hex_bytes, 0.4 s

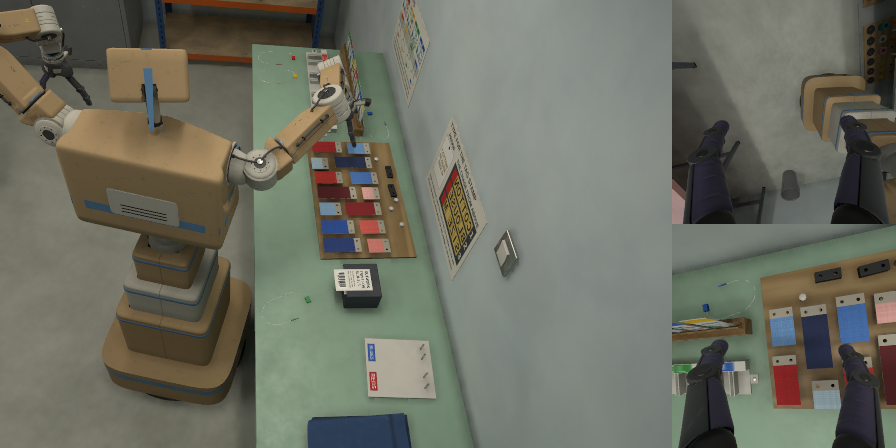R 276 1377 1505, 39 90 17, -3 19 -98, 126, tips 0 -74 146, 0 74 147. L -679 1294 1405, 0 100 0, 99 0 -16, 126, tips 0 75 146, 0 -74 147. Base. Camera 1528, 12 79 60, 99 -15 0

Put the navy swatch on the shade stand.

A28A389BF6D190E5A90008008008008008008007FF8047FE800800800000800800800800800800800800800
